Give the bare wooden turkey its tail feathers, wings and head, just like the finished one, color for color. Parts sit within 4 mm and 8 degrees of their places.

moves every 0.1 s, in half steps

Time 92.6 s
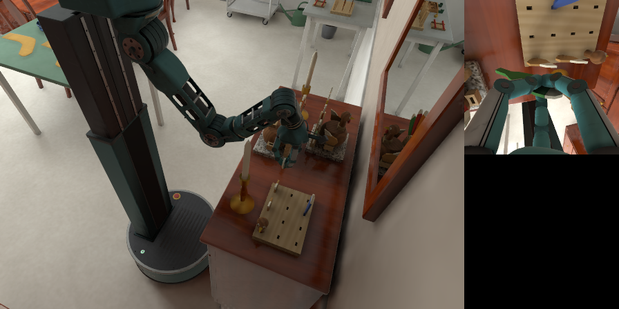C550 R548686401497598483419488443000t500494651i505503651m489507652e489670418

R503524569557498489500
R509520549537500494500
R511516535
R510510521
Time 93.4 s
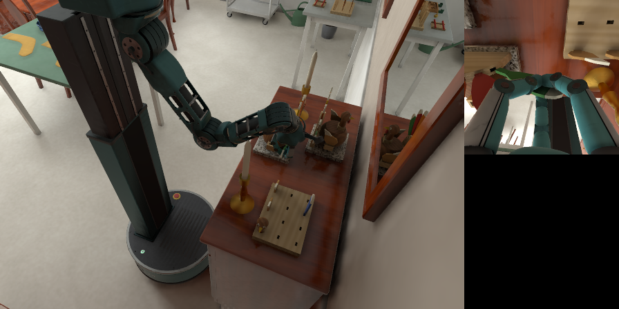C550 R550690414502600510419508442000t500494651i505503651m489507652e485673418

R502500510
R503502513
R504502511
R504504509
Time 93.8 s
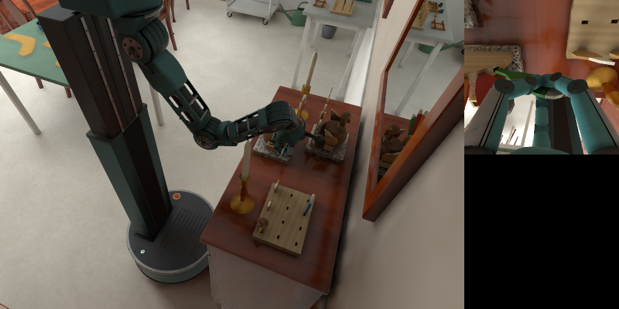C550 R551691416502599510419508442000t500494651i505503651m489507652e485673419

R504504509
hold
hold
R500500500
hold
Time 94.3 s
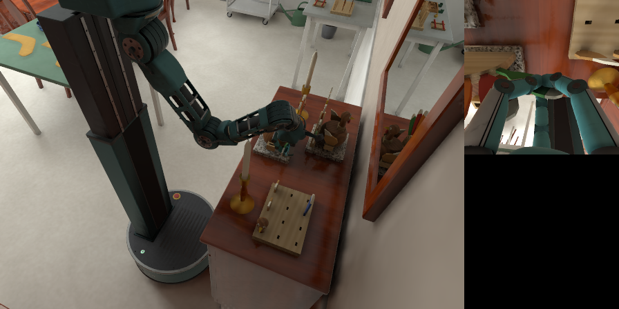C550 R551691417502600510419508442000t500494651i505503651m489507652e485673420

R502502501
R504504509
R508508515
R511510519
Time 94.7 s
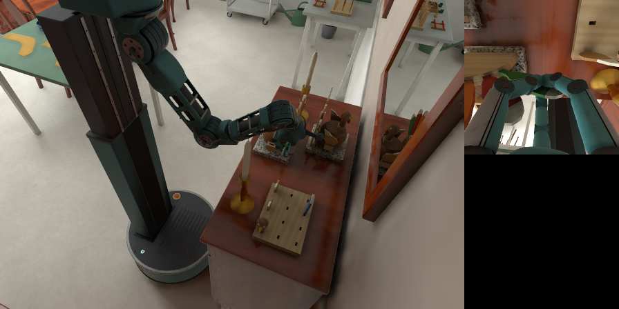C550 R552693419502600510419508442000t500494651i505503651m489507652e485673421

R509512518
R508510515
R505506512
hold
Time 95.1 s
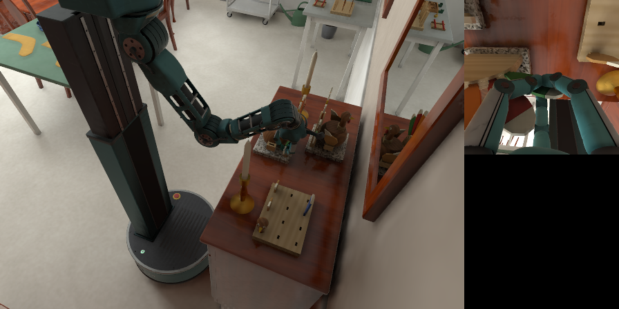C550 R554694422502600510419507442000t500494651i505503651m489507652e485674422

hold
R501502503t500520487i475485479m528484479
R503502504t500507496i490494494m511494494
Rt500499500i501500500m500500501
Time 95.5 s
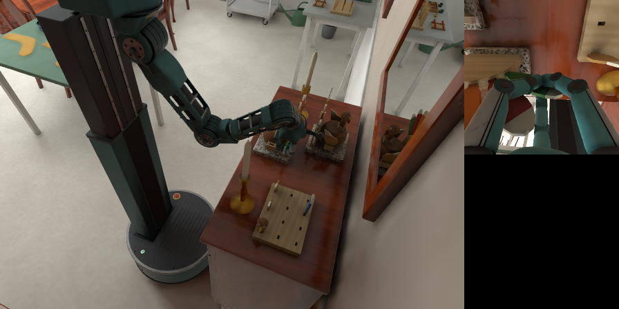C550 R554694422502600510419508442002t500493651i506503651m488507652e485674422

Rt500499500m499500500
Rt500498500i501501500m499500500
Ri501501500m499500499
Rt500494500i506503500m496502499
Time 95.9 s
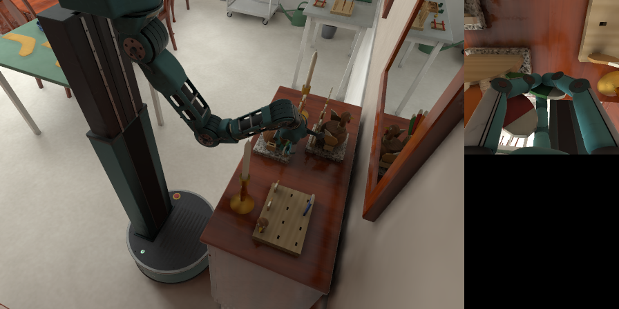C550 R554694422502600510419508442007t500491651i508505652m485508653e485674422

Rt500486500i513507500m490506499
Rt500485500i513507500
Rt500490501i509505501m495503500
Rm500500501
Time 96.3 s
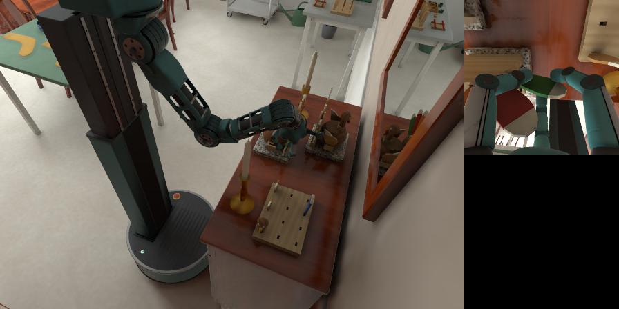C550 R554694422502599510419508442032t500476652i520512652m477513652e485674423

R499498497t500496501i504503501m499501501
R496488491t500495500i505503500m497502500
R493478483
R488464474498502499500
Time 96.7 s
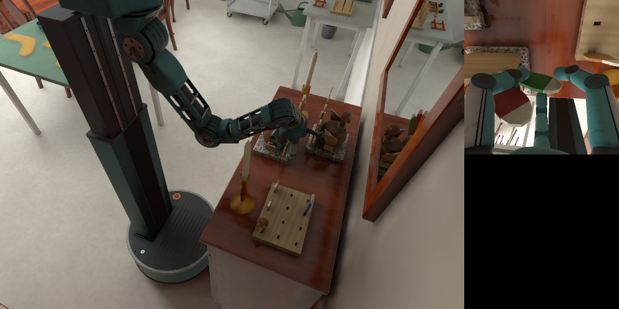C550 R553691420503600510419508442042t500471652i525514652m475515652e486673421

R482454464494508499500
R461446453484522492500
R437450448476532481500
R404480469480518474500
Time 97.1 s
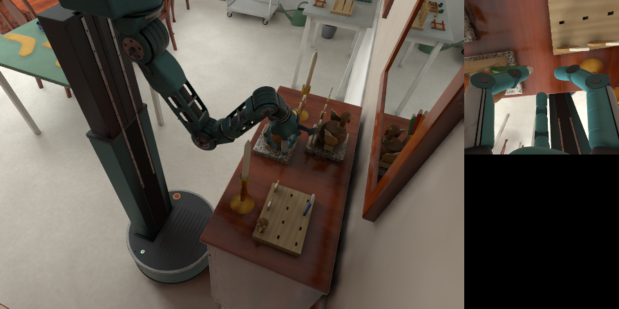C550 R544681410513599497412510454043t500470652i526515652m474515652e483675420

R378512497488496474500
R368540516497482483500
R373554521505478491500
R378562519511482496500
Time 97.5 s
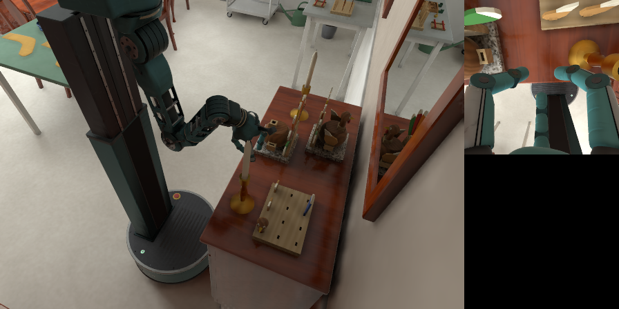C550 R518689413525597498419520444043t500470652i526515652m474515652e456685427

R382564512514492503500
R382562503518508509500
R384560491519524516500
R395550474517546524500
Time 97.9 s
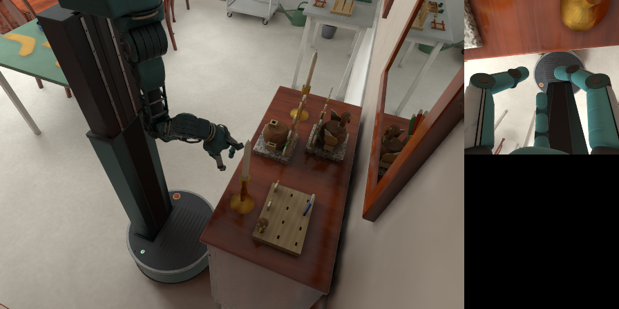C550 R494702413519598508413521455043t500470652i526515652m474515652e436686443

R407542458517564533500
R425530449514572534500
R439524449511572532500
R453516456506562528500
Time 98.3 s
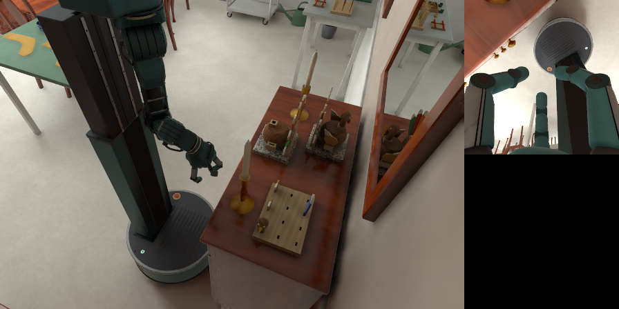C550 R478708404503599513400502504043t500470652i526515652m474515652e436686448

R465510467503546520500
R482504482501526512500
R495502493
hold
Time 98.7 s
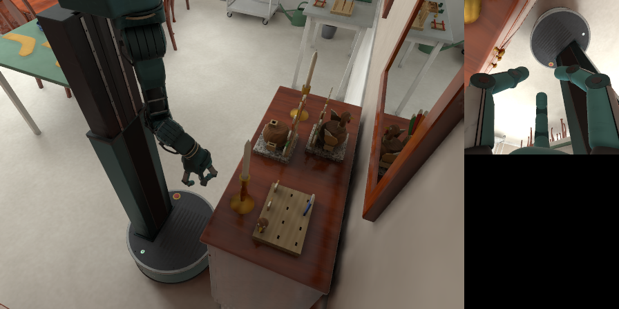C550 R475708400498599514402495520043t500470652i526515652m474515652e437686447

hold
hold
B500500504
B500500510
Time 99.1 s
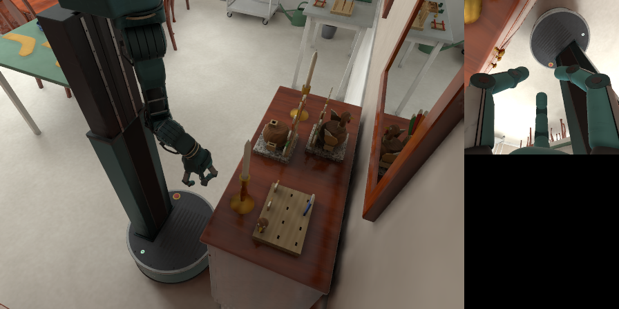C550 R475709400498599514402495519043t500470652i526515652m474515652e437686447

B500500518
B500500525
B500500532
B500500539
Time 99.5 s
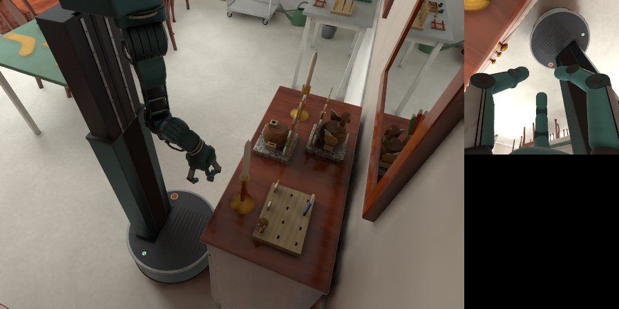C550 R478709404497599514401495513043t500470652i526515652m474515652e437686448

B500500545
B500500551
R501500503 B500500557
B500500562
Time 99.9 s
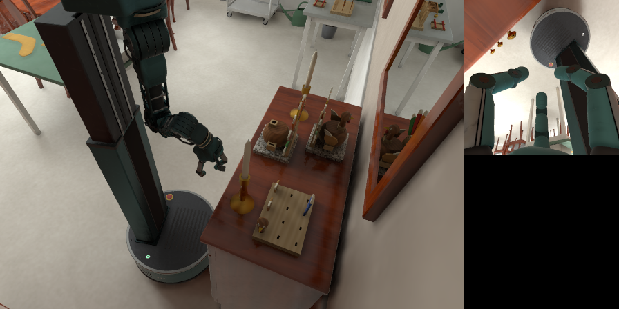C550 R483709414494599513400495496043t500470652i526515652m474515652e436686450

B500500567
B500500572
B500500576
B500500579
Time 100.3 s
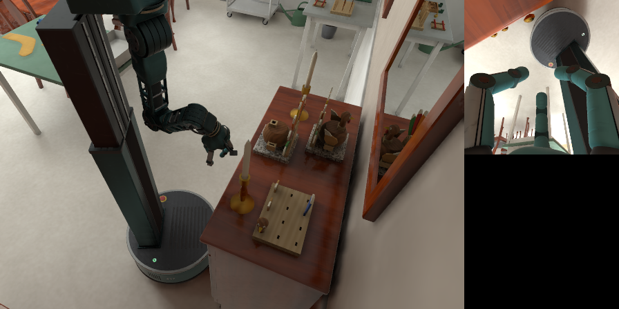C550 R488709425492599512403495478043t500470652i526515652m474515652e434686452

B500500582
B500500585
B500500587
B500500588
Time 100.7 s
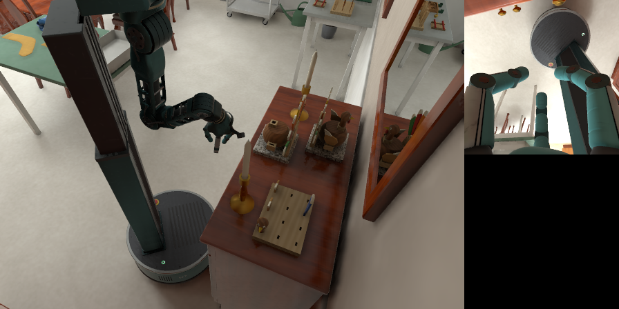C550 R490709443489599509412495452043t500470652i526515652m474515652e431686455

B500500589
B500500589
B500500588
B500500587
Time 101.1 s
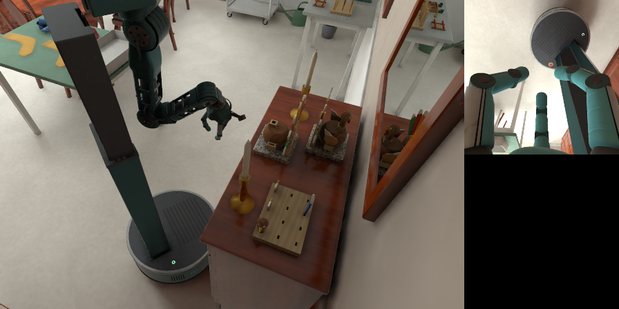C550 R488709460487599506427495432043t500470652i526515652m474515652e428686456

B500500585
B500500583
B500500579
B500500575
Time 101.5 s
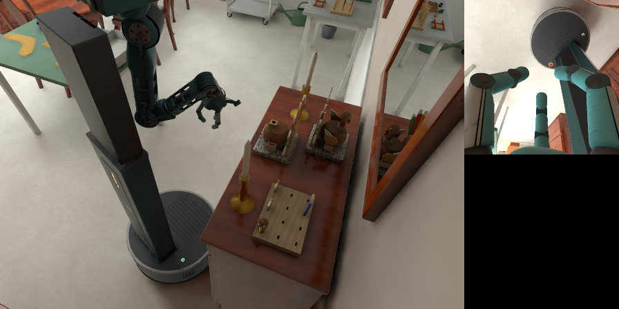C550 R482709475486599503445495417043t500470652i526515652m474515652e425686457

B500500571
B500500567
B500500562
B500500556
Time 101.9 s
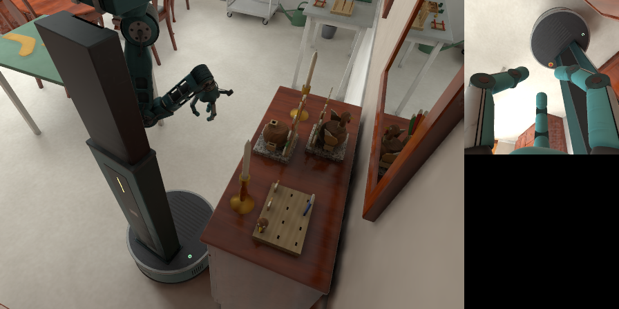C550 R475709485486599500462495408043t500470652i526515652m474515652e422686457

B500500550
B500500544
B500500538
B500500531
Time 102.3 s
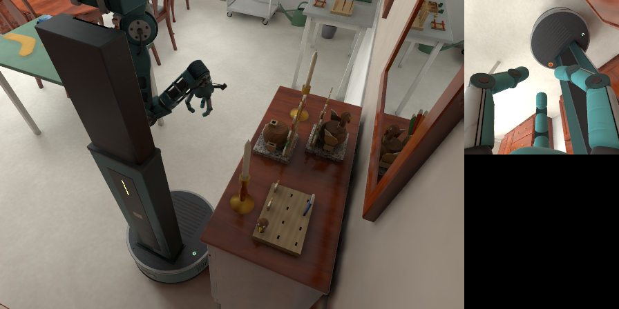C550 R469709491486599499474495404043t500470652i526515652m474515652e420686457

B500500524
R501500498 B500500516
B500500509
B497500503
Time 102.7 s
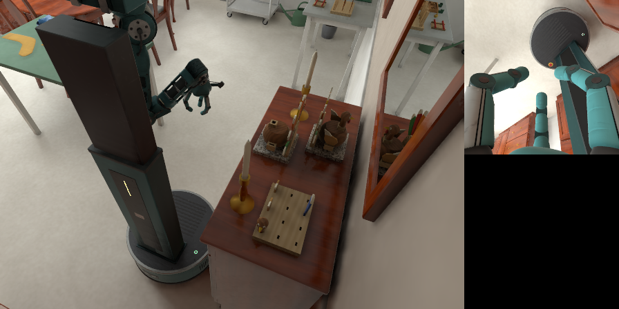C550 R467709493486599498478495403043t500470652i526515652m474515652e419686457

B487500500
B472500500
R498498495 B457500500
B446500501
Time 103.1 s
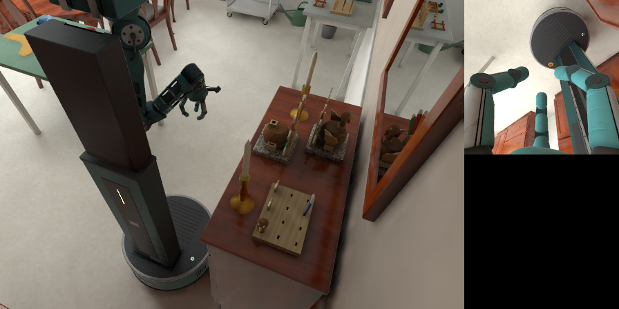C550 R463709482486599497478494403043t500470652i526515652m474515652e415686447

B441500501
B441500501
B447500501
B458500501
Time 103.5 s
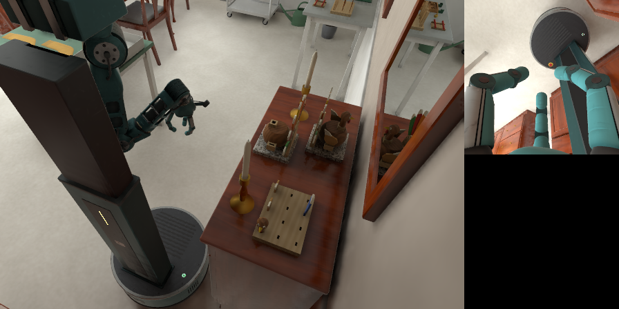C550 R453708461486599498478495403043t500470652i526515652m474515652e406686425

B472500501
B488500500
hold
hold
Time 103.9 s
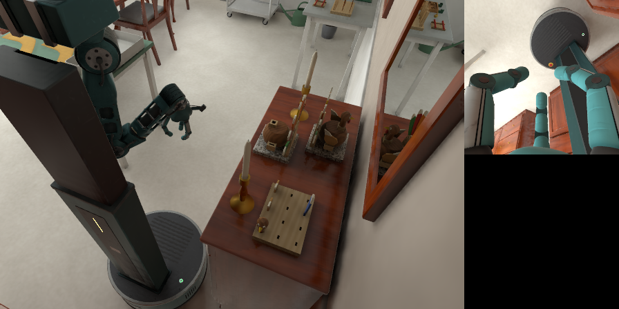C550 R451708455486599498478495403043t500470652i526515652m474515652e403686419

hold
hold
hold
hold
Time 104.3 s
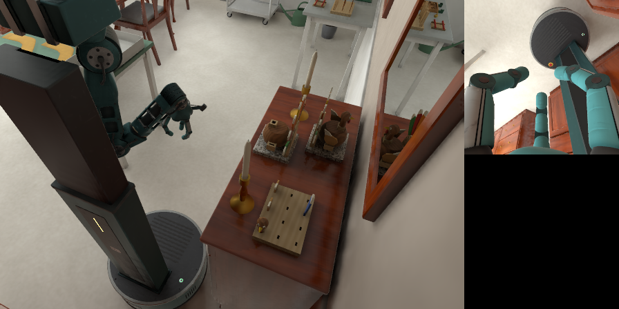C550 R451708455486599498478495403043t500470652i526515652m474515652e403686419

hold
hold
R518496491496506496500
R538490474493512492500
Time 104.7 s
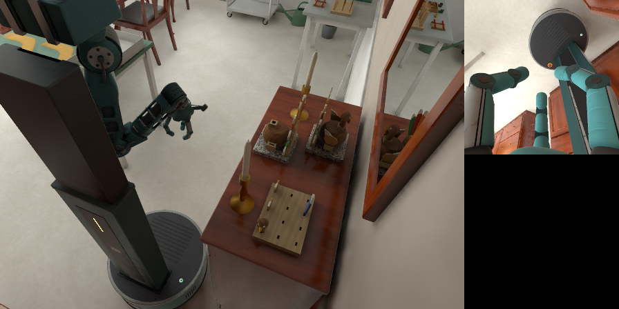C550 R453708454488599496475494403043t500470652i526515652m474515652e404686419

R563482456488520487500
R581480442483526485500
R596476434480530481500
R600476432480532481500
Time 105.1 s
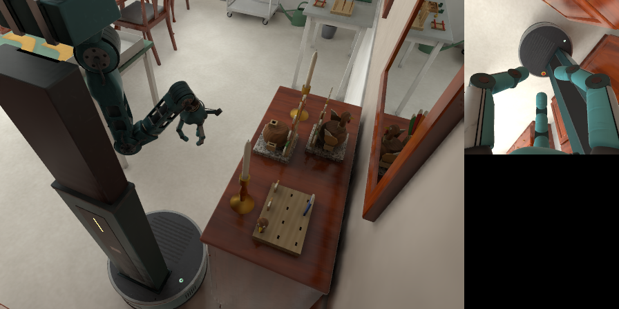C550 R471704442498599487457487411043t500470652i526515652m474515652e413687423

R601474428480532481500
R601474425480530483500
R601472425481530484500
R601472425481530484500
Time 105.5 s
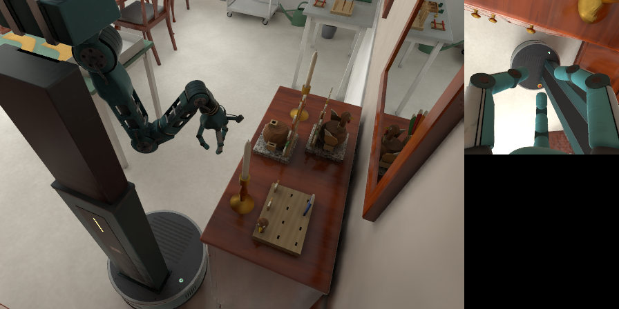C550 R491698426504597474436483425043t500470652i526515652m474515652e428686425

R601474424482530487500
R600476423481528488500
R599476420482526491500
R597478419481526493500
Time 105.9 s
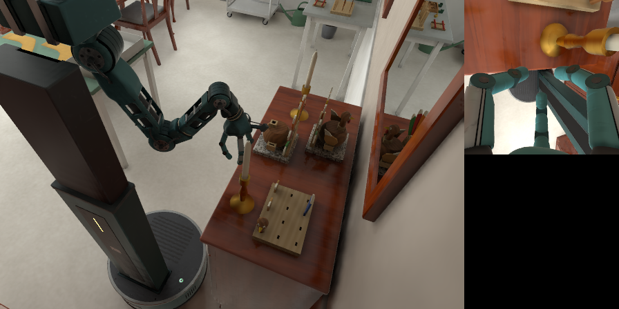C550 R512693409504592462422479442043t500470652i526515652m474515652e445681423

R593480413481526497500
R589484408479526501500
R583494403479522507500
R574506398477518515500
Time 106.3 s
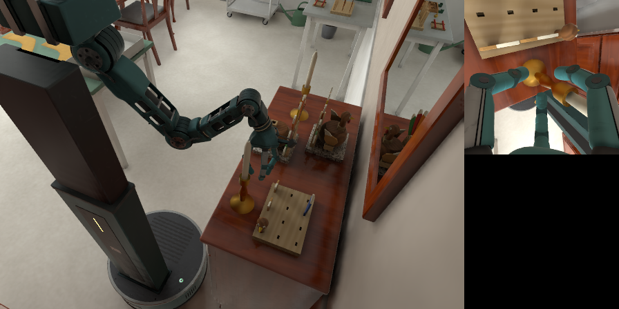C550 R529691389493586449414469460043t500470652i526515652m474515652e461673419

R554526402475508528500
R537542413476498539500
R517548439481492537500
R506540467487490529500
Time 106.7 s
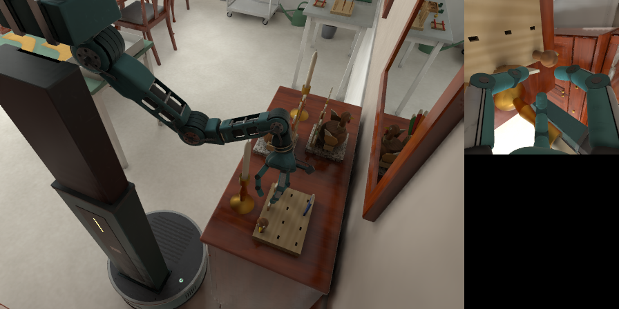C550 R535697374474574438423445467043t500470652i526515652m474515652e474663414

R499524488494492517500
hold
hold
hold
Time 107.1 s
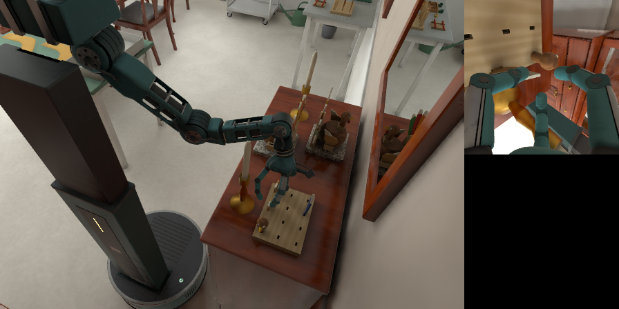C550 R535700372471570435429439466043t500470652i526515652m474515652e475661414

R500502500
R510494507501500498500
R523480521503500495500
R523486525503498495500
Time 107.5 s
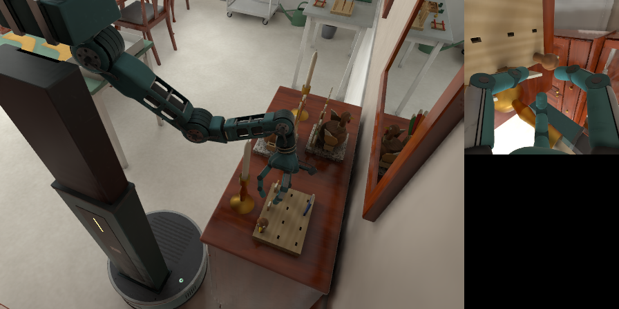C550 R538697374473572436427441465043t500470652i526515652m474515652e476660414

R509514518500492500500
R498530508497490505500
R496520503
hold
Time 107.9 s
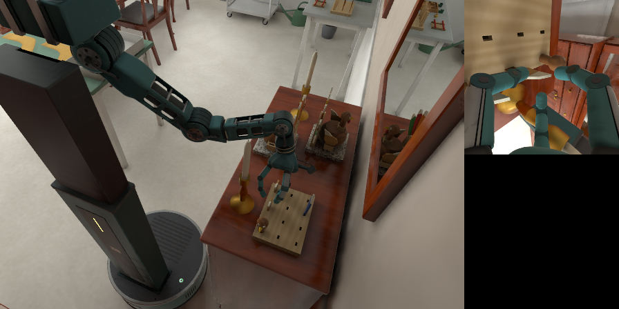C550 R538701376474570434431439462043t500470652i526515652m474515652e476661416

hold
hold
R497506496t500504500i496498500m504498500
R496514494
R496518491t500504500i496498500m504498500
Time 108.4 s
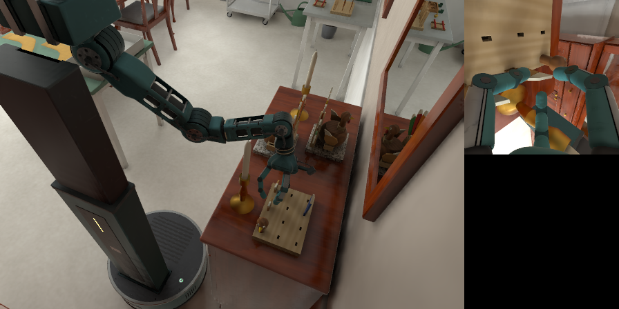C550 R538703375474571434430439462037t500473652i523514652m476514652e476661415

R496518491502498501500t500504500i496498500m504498500
R496518491t500504500i496498500m504498500
R497516492t500504500i496498500m504498500
R498512495t500504500i496498500m504498500
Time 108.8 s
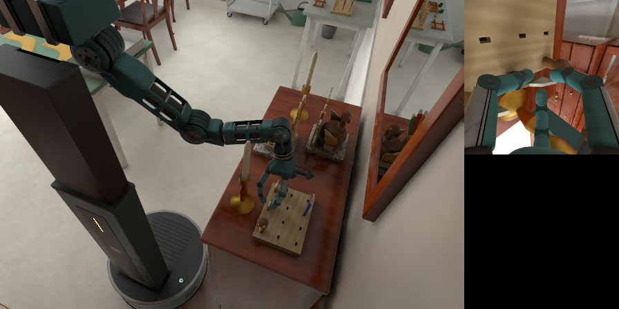C550 R537706374474571434431439461028t500478652i519511652m481511652e475662414

R499508497t500504500i496498500m504498500
Rt500504500i496497500m504498500
R500502500t500504500i496497500m504497500
Rt500504500i496497500m504497500
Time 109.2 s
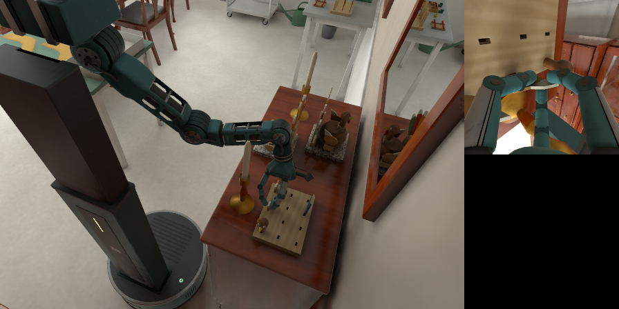C550 R537708373474571434431439461018t500483652i515508653m485509653e474662414

Rt500504500i495497500m504497500
Rt500504500i495497500m505497500
Rt500504501i495497500m505497500
Rt500505500i499500499m500500499
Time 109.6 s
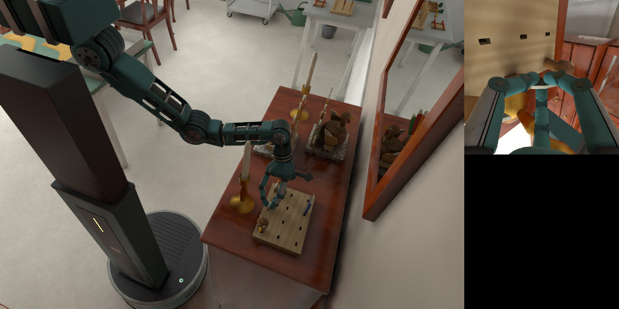C550 R537708373474571434431439461009t500487653i511506653m488507654e474662414

Rt500506500i500500499
R500498500t500502499i497498499m505497498
R500488500t500511493i483490490m519489489
R499476502t500521485i471483478m532482477
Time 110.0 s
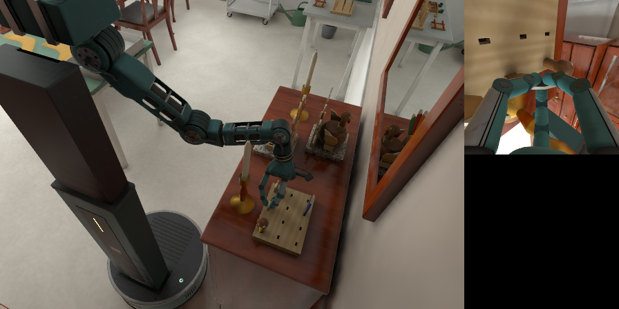C550 R537707373474571434431439461005t500491652i508504652m488507653e474662414

R499468502t500528480i466480468m538478466
R500464500
R500458500499500502500t500525482
R497450505497496505500
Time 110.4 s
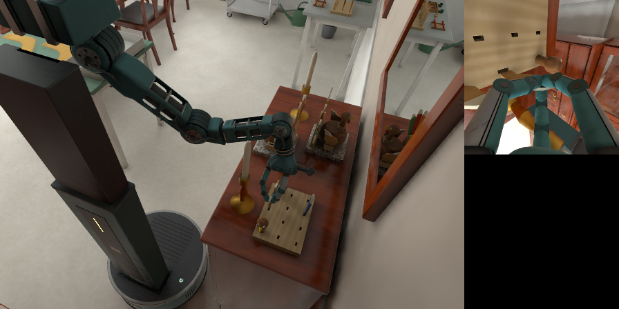C550 R537701373475571434431439461000t500494650i506503651m489507653e475661414

R495440524494484517500
R491432549490472524500
R493434580492458516500
R495446603499450502500
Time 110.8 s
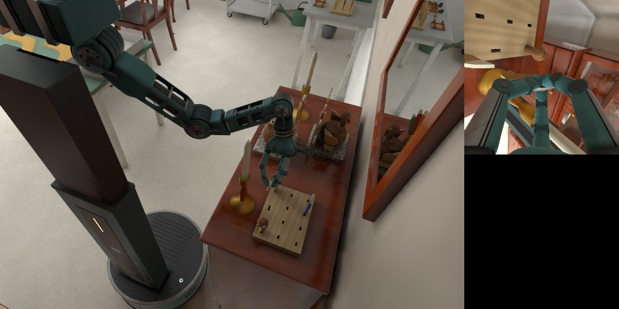C550 R536688380477565428445430455000t500494650i506503651m489507653e476661420

R499458614505444489500
R501470617509440482500
R506480617509434482500
R510490617507430486500
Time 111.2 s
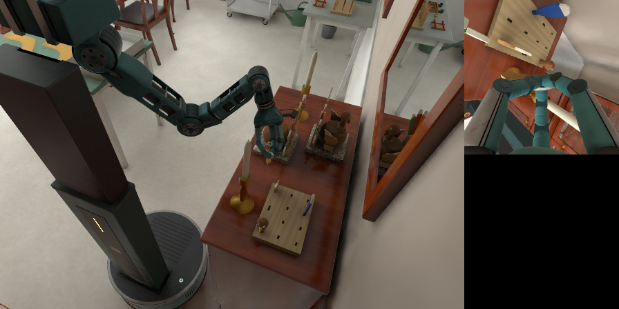C550 R537679407520568429466437430000t500494650i506503651m489507653e468668429

R518496615505428491500
R525504611502426496500
R532512601501426503500
R535522590499428506500
